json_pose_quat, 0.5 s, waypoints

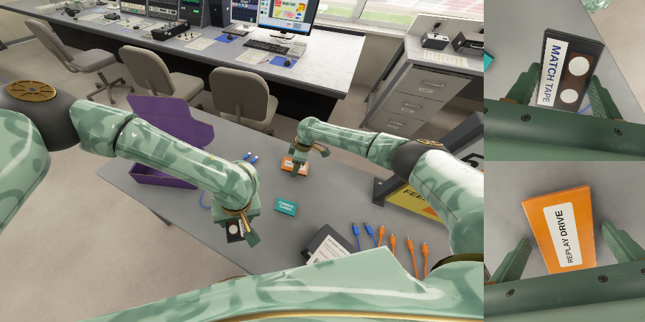R 513 -331 16, -1 0 -100, -87 50 1, 97. L 285 -31 138, 0 2 -100, 2 100 2, 64. Base. Head -11 53. Camera 126 -15 626, 59 -12 -80, -20 -98 0
{"right": {"position": [0.513, -0.331, 0.016], "rotation": [0.004, 0.502, -0.865, -0.001], "gripper": 0.097}, "left": {"position": [0.285, -0.031, 0.138], "rotation": [0.001, 0.008, 1.000, 0.009], "gripper": 0.064}, "base": [0.000, 0.000, 0.000], "head": [-0.200, 0.920]}

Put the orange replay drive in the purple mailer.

{"right": {"rotation": [0.003, 0.502, -0.865, 0.000], "gripper": 0.089}, "left": {"gripper": 0.060}}
